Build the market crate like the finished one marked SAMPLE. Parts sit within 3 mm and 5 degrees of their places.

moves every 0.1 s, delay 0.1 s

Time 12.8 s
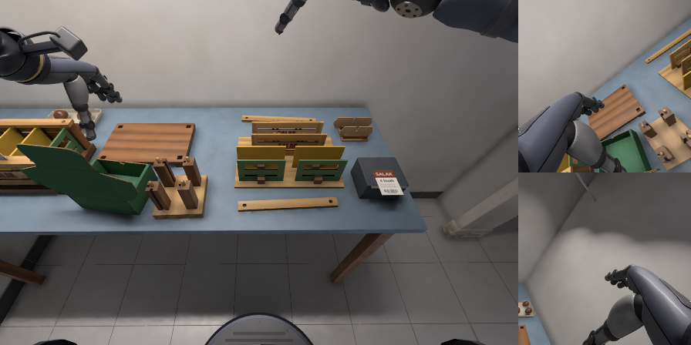C551 R503529370437565542459426553096t515488623i521606624m504606625r487607622l472604602e609524292 L420574346500600500500500400096t515512623i521394624m504394625r487393622l472396602e371570275 E500552

R517508509481520493500
R518508504482519494500
R520508500483519494500
R521508497484518494500e496488496
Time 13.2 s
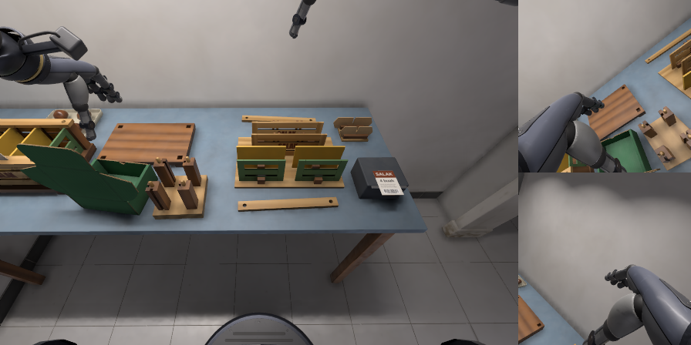C551 R512534372455581536473449581096t515488623i521606624m504606625r487607622l472604602e608517290 L420574346500600500500500400096t515512623i521394624m504394625r487393622l472396602e371570275 E500552

R520507494485518494500e496490497
R521506491485517494500e495489497
R521505489486517493500e495488496
R520505487487516493500e495489496
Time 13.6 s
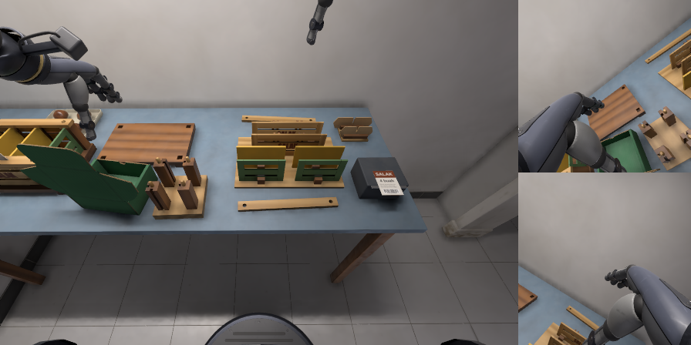C551 R522537368471592527493470595096t515488623i521606624m504606625r487607622l472604602e606513289 L420574346500600500500500400096t515512623i521394624m504394625r487393622l472396602e371570275 E500552

R519504485489515494500e496490496
R519502484489514494500e496491496
R519501484490514494500e496491496
R517501484491513494500e496491496
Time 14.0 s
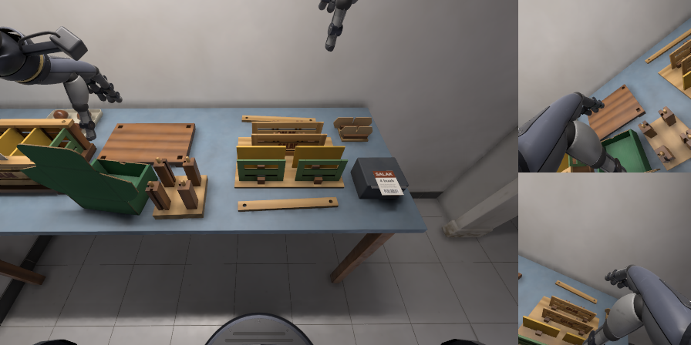C551 R531539361484597516513486598096t515488623i521606624m504606625r487607622l472604602e604509287 L420574346500600500500500400096t515512623i521394624m504394625r487393622l472396602e371570275 E500552

R515500484492511495500e497493497
R514499485493510495500
R513498486494509495500
R512498486494509495500
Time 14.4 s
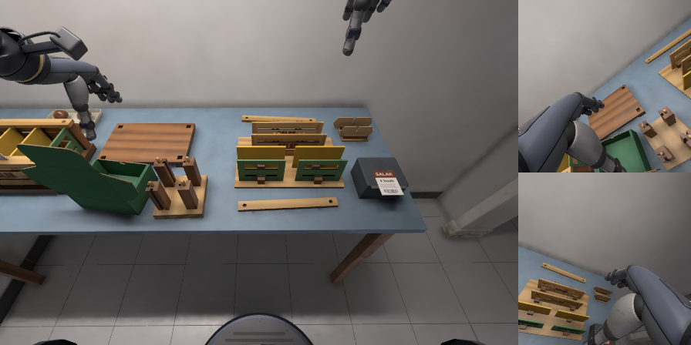C551 R537538354493599508527495596096t515488623i521606624m504606625r487607622l472604602e603506285 L420574346500600500500500400096t515512623i521394624m504394625r487393622l472396602e371570275 E500552

R510498487495508496500
R508498489496506497500
R507498491497505497500
R506498493497504498500
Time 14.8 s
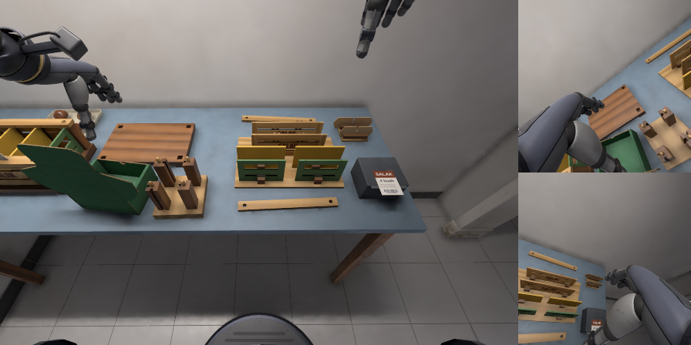C551 R541538349498600502537499593096t515488623i521606624m504606625r487607622l472604602e602503284 L420574346500600500500500400096t515512623i521394624m504394625r487393622l472396602e371570275 E500552

R504499495498503498500
R503500497
hold
hold
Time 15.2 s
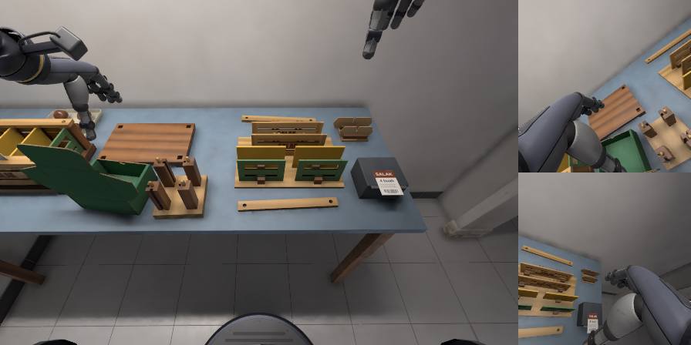C551 R543537347500600500539500592096t515488623i521606624m504606625r487607622l472604602e602503283 L420574346500600500500500400096t515512623i521394624m504394625r487393622l472396602e371570275 E500552

Rt500501500i500499500m500499500r500499500 L501500500t500499500i500501500m500501500r500501500
Rt500509501i500491501m500491500r500491500l500493504 L503502501t500491501i500509501m500509500r500509500l500507504
Rt500512501i500487501m500488500r500488500l500491505 L506505502t500488501i500513501m500512500r500512500l500509505
Rt500515501i500486501m500488500r500488500l501491504 L509507503t500485501i500514501m500512500r500512500l501509504
Rt500513500i500488500m500488500r500488500l501490504 L511508504t500487500i500512500m500512500r500512500l501510504
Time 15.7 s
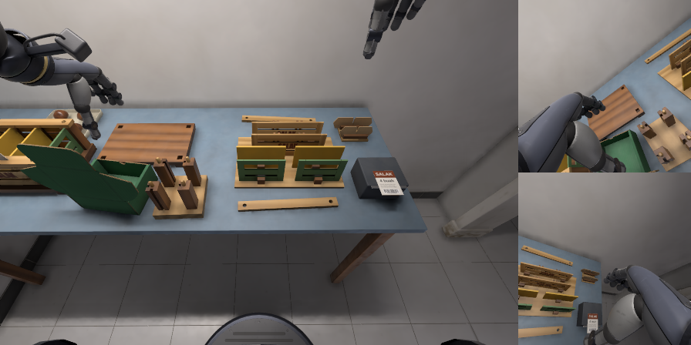C551 R543537347500600500539500592082t515498624i521594625m504596625r488596622l472597606e602503283 L422575346500600500500500400082t515502624i521406625m504404625r488403622l472403606e372571277 E500552

Rt500512500i500489500m500488500r500488500l500492502 L513510504500499500500t500488500i500511500m500512500r500512500l500508502
Rt500506500i500490500m500488500r500488500l500491501 L516513505t500494500i500510500m500512500r500512500l500509501
Rt500505500i500496500m500495500r500495500 L518516506t500495500i500504500m500505500r500505500
Rt500504500i500497500m500495500r500496500l500495500 L520517507500499500500t500496500i500503500m500504500r500504500l500505500
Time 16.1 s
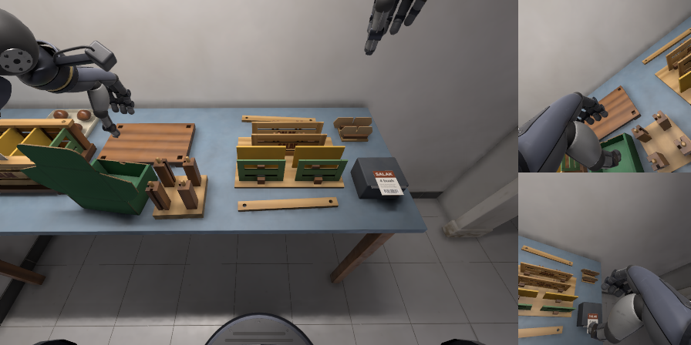C551 R543537347500600500539500592055t515511624i521580626m504581625r488581622l473585609e602503283 L428580348500600500501500400055t515489624i521420626m504419625r488418622l473415609e376574281 E500552

L521519508
Ri500497500m500499500 L521521508t500499500i500502500
Rt500507499i500495499m500498499l500499500 L519522507500499500500t500493499i500505499m500503499l500501500
Rt500501500i500500499m500499500 L518522506t500498500i500502500m500501500
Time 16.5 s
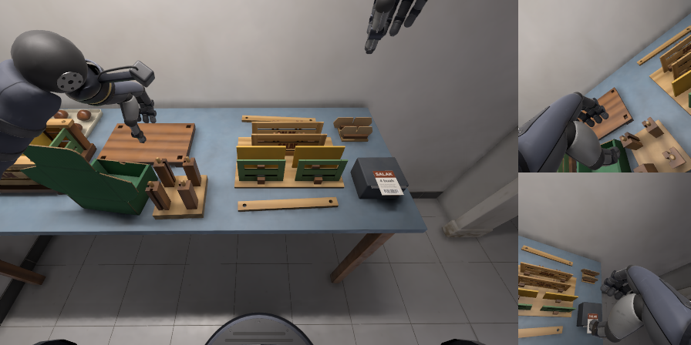C551 R543538347500600500539500592049t515515624i521577626m504579625r488579622l472581609e602503283 L437589352500600500502500400049t515486624i521422626m504421625r488421622l473419609e381580285 E500552

Ri500502500m500500501 L518523506t500501500i500499500
Rm500501500 L517524506501499500500t500503500
L515526505
L513527505i500499500
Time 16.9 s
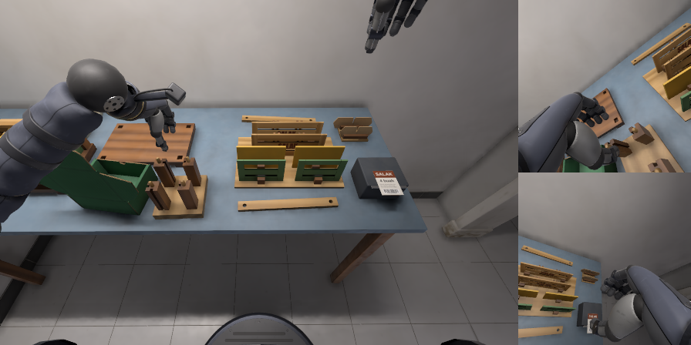C551 R543537347500600500539500592048t515516624i521578625m504578625r488579622l472581609e602503283 L445599354500600500504500400048t515485624i521422625m504422625r488421622l473419609e386585287 E500552

L511528504
L509528503
L505527502
L502525501
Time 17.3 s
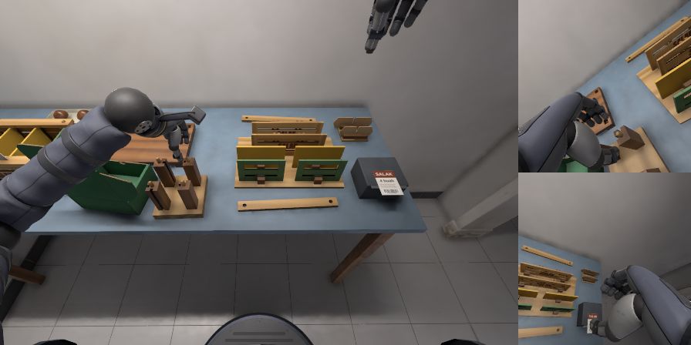C551 R543537347500600500539500592048t515516624i521578625m504579625r488579622l472581609e602503283 L449612356500600500504500400049t515485624i521422625m504422625r488421622l473419609e388591286 E500552

L501521500
L501519499e499504495
Re500503503 L500516499
L499513500
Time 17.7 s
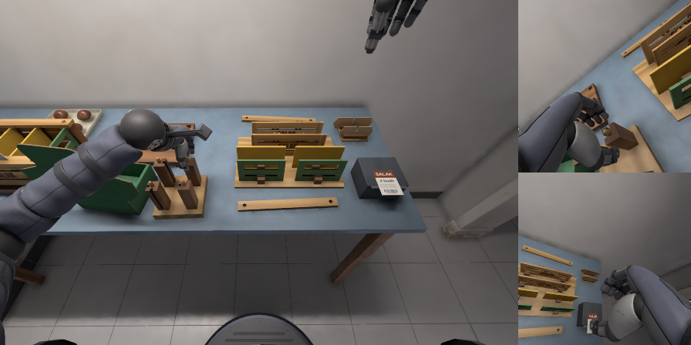C551 R543537347500600500539500592048t515516624i521578625m504579625r488579622l472581609e602503284 L450621356500600500504500400049t515485624i521422625m504422625r488421622l473419609e388593284 E500552

L499509500
L500506500
hold
hold
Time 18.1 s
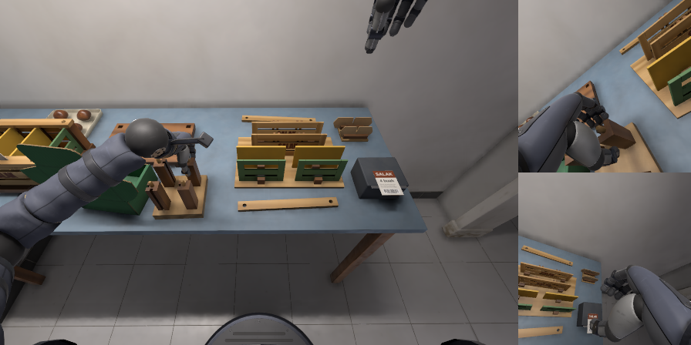C551 R543537347500600500539500592048t515516624i521578625m504579625r488579622l472581609e602504284 L449625356500600500504500400049t515485624i521422625m504422625r488421622l473419609e388594283 E500552

hold
L500500500t500495500i500505500m500505500r500505500l500505500
hold
Li500505500m500505500r500505500l500505500
Lt500496500i500505500m500505500r500505500l500505500
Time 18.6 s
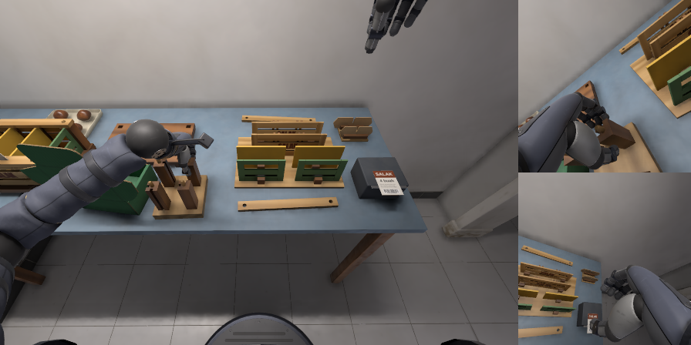C551 R543537347500600500539500592048t515516624i521578625m504579625r488579622l472581609e602504284 L450625356500600500504500400040t515481624i521426625m504426625r488425622l473424609e388594283 E500552

Li500505500m500505500r500505500l500505500
Lt500497500i500505500m500505500r500505500l500505500
Lt500497500i500505500m500505500r500505500l500505500
Lt500496500i500505500m500505500r500505500l500505500
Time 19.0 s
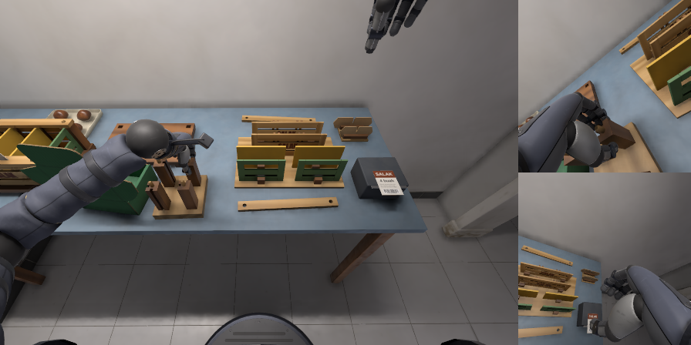C551 R543537347500600500539500592048t515516624i521578625m504579625r488579622l472581609e602504284 L449625356500600500504500400031t515478624i521432625m504432625r488431622l472430609e388594283 E500552

Li500505500m500505500r500505500l500505500
Lt500498500i500502500m500501500r500506500l500505500
Lt500491498i500504499m500502499l500504500
Lt501484496i500507497m500503498
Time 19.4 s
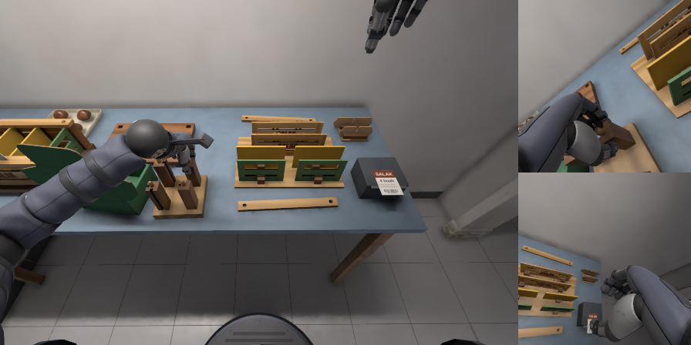C551 R543537347500600500539500592048t515516624i521578625m504579625r488579622l472581609e602504284 L449625356500600500504500400028t515477625i521435626m504435626r488438622l472436609e388594283 E500552

L500495500t501482496i500508497m500504498
L500484500t501482496i499510497m500507498r500502500l500502500
L501471499500501500500t501484496
L501461498500502500500
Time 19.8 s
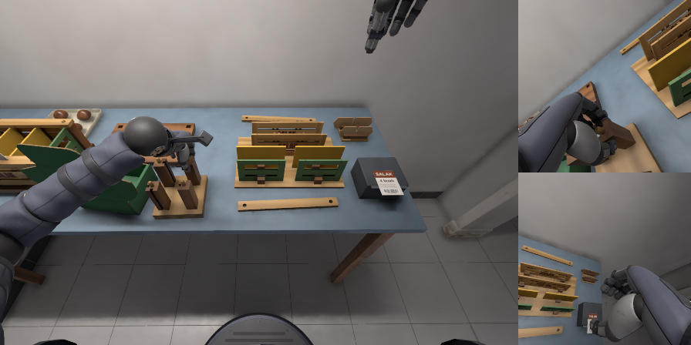C551 R543537347500600500539500592048t515516624i521578625m504579625r488579622l472581609e602504284 L450620356500600500504500400025t515474624i521434625m504434626r488441622l472439609e388592285 E500552

L503451494500507500500t501484496i500511497
L506444488500516500500
L507440484500522500500
L509439481500525500500e494471510
